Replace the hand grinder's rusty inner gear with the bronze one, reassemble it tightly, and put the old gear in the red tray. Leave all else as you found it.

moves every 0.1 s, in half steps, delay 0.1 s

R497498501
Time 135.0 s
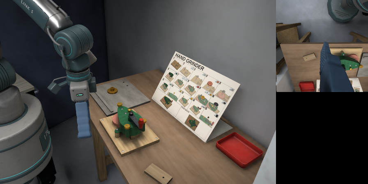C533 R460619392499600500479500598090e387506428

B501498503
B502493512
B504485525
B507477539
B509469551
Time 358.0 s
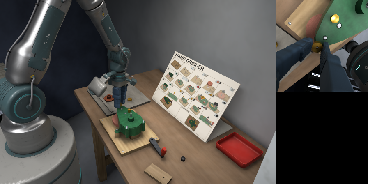C533 R477666475493599489443487419023e446521444

R491498507501628503500
R494498508502628501500
R496498509502630501500
R499498508504630502500
R501498509502630501500
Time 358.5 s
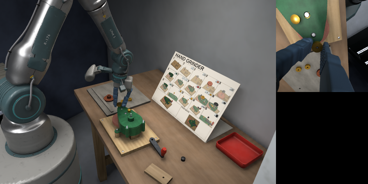C533 R476666478487599502402487514023e448521442

R503498508501630503500
R506498507501630503500
R507498503504628502500
R508498501504626502500
R507498499504618502500
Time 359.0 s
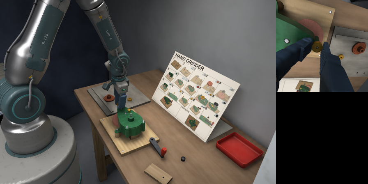C533 R478666481497599513468487594023e447519440

R508498497502610501500
R506498496502604501500
R504498495502598501500
R504498495502594501500
R503498493502592501500
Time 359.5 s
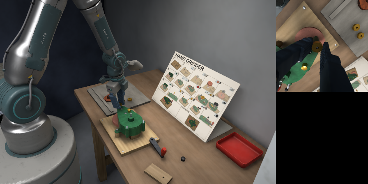C533 R481666480508599511554486583023e445518440

R501498492502594501500
R501498492503594499500
R499498491503598499500
R500498489502604501500
R499496491502586501510
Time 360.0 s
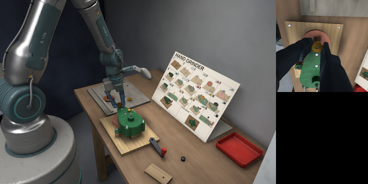C533 R482666478514599503597486518023e443518442

R498496495500546500507
hold
R496498498500502500500
hold
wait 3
R498496504500462500500
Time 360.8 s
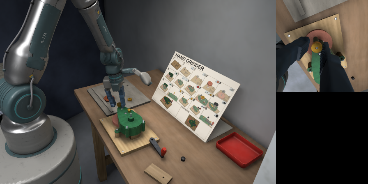C533 R482666477514599499598486490030e443519443

R501496509500420500500
R499496513500400500500
R495496511500404500500
R493496510500408500500
R491498507501410498500
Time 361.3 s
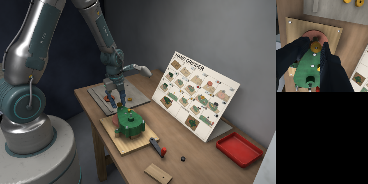C533 R482666479512599506587486547030e443518441

R489498506501410498500
R488498503500408500500
R488498503500404500500
R486498503500402500500
R485498500500394500500
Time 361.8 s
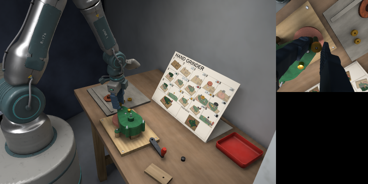C533 R480666481504599513528486595030e445518440

R482498497500384500500
R482498492500376500500
R482498490498374499500
R486498487497374501500
R489498485497374501500
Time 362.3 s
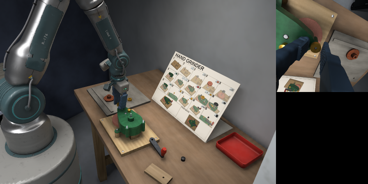C533 R476666480492599511434486574030e447519440

R494498482497374501500
R497498481498374499500
R500498480498374499500
R503498482498374499500
R507498483498374499500
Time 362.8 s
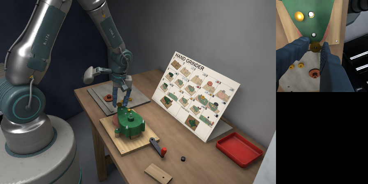C533 R475666476487599497404487475030e448521442

R510498487498374499500
R511498489498374499500
R514498493498376499500
R515498496499376497500
R515498500499374497500
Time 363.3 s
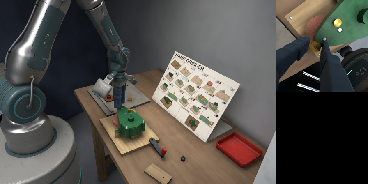C533 R478666473497599487479487403030e446521444

R514498504499374497500
R513498510499374497500
R507498509499402497480
R502498505499448497500
R499498502501486498500
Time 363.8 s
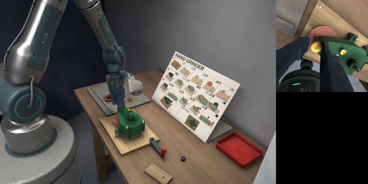C533 R481666475510599491574486434030e444520444

hold
hold
hold
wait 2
R495498496502552501500
R491498492502602501500
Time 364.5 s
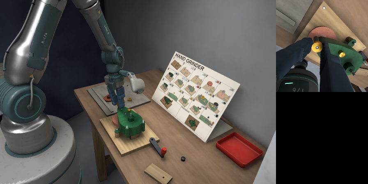C533 R481666475511599491578486439023e443520444

R486498492502630501500
R485498494502630501500
R486498498502630501500
R485498500502632501500
R486498503502632501500
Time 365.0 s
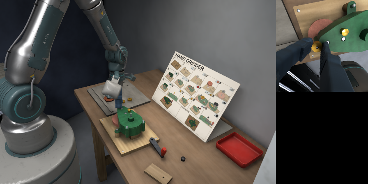C533 R478666474500599486492486401023e445521445

R488498503504632502500
R489498506504632502500
R492498508502632501500
R494498508502632501500
R496498509502632501500
